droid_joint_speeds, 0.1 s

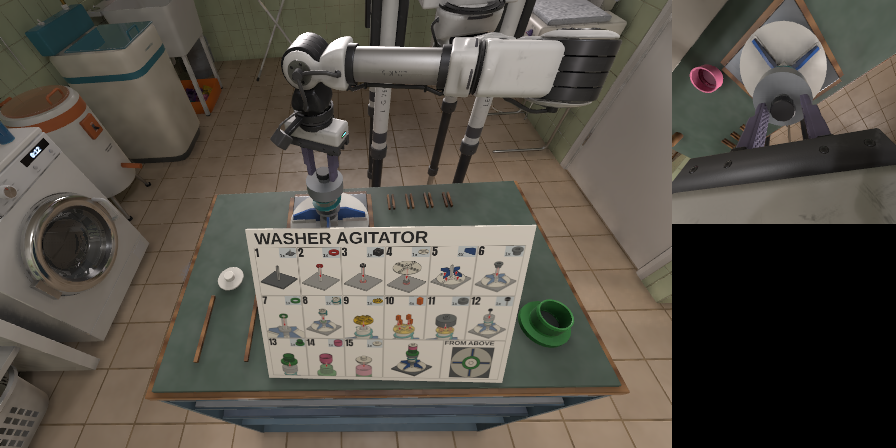R joints -11 109 83 116 70 88 -80, 510 -326 197, 0 0 -100, -44 -90 0, 42. Torso joints 680. Base. Camera 996 -269 627, -62 -5 -78, 0 100 -7

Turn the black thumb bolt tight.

[0.04, -0.11, -0.02, -0.01, 0.09, 0.08, -2.26, 0.62, 0.018, 0.000, 0.000, 0.00]
